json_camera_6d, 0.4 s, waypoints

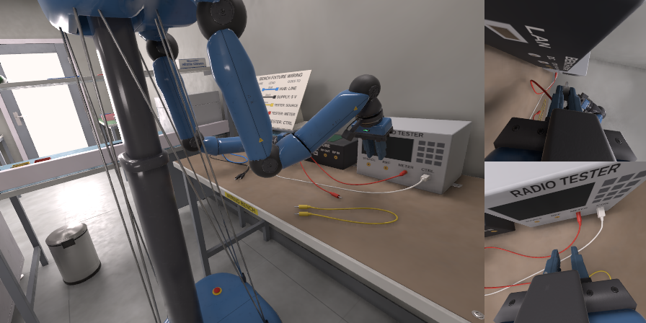R 419 -25 750, 43 75 51, 57 21 -79, 24. L 275 -69 1029, 85 9 -51, -10 -93 -34, 12. Base. Camera 403, -11 -94 -33
{"right": {"position": [0.419, -0.025, 0.750], "rotation": [0.698, -0.632, 0.338, 0.575, 0.213, -0.790], "gripper": 0.024}, "left": {"position": [0.275, -0.069, 1.029], "rotation": [0.512, -0.348, 0.785, -0.105, -0.933, -0.345], "gripper": 0.012}, "base": [0.000, 0.000, 0.000]}

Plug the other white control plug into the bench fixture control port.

{"right": {"position": [0.419, -0.025, 0.750], "rotation": [0.698, -0.632, 0.338, 0.575, 0.213, -0.790], "gripper": 0.024}, "left": {"position": [0.291, -0.034, 1.050], "rotation": [0.512, -0.348, 0.785, -0.102, -0.932, -0.347], "gripper": 0.006}, "base": [0.000, 0.000, 0.000]}
